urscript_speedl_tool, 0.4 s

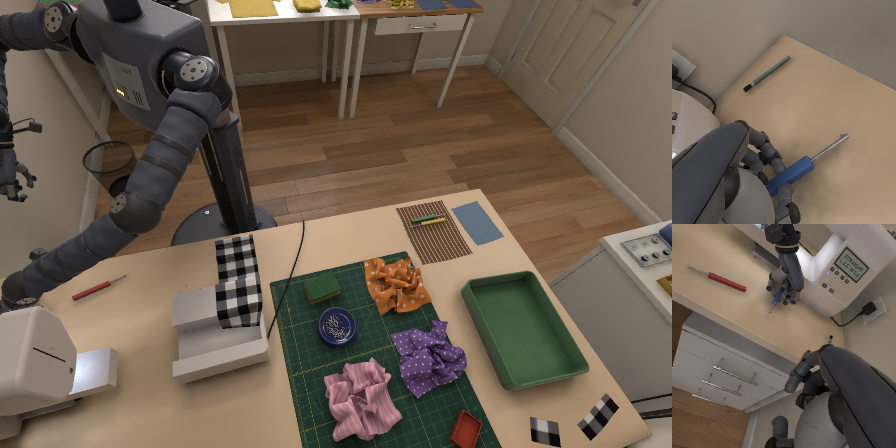R -837 797 636, 0 100 0, 10 0 -100, 15, tips 17 26 106, 18 68 108, 7 44 75, -10 40 66, -21 39 59. L -737 916 309, 0 100 0, 99 0 17, 2, tips 18 -34 106, 19 -58 108, 7 -45 63, -10 -42 57, -22 -41 52. Base. Camera 1677, 6 81 58, 100 -8 0

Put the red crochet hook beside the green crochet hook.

speedl(in_tool([0.000, 0.000, 0.000, 0.00, 0.00, 0.00]), a=5) # right
rq_move(213) # right
set_thumb([0.000, 0.000, 0.000]) # right
set_index([0.000, 0.000, 0.000]) # right
set_middle([0.000, 0.000, 0.000]) # right
set_ring([0.000, 0.000, 0.000]) # right
set_little([0.000, 0.000, 0.000]) # right
speedl(in_tool([0.026, 0.036, -0.049, 0.00, 0.00, 0.00]), a=5) # left
rq_move(255) # left
set_thumb([0.000, 0.000, 0.000]) # left
set_index([0.000, 0.000, 0.000]) # left
set_middle([0.000, 0.000, 0.000]) # left
set_ring([0.000, -0.003, -0.002]) # left
set_little([-0.001, -0.003, -0.003]) # left
set_base([0.000, 0.000, 0.000])
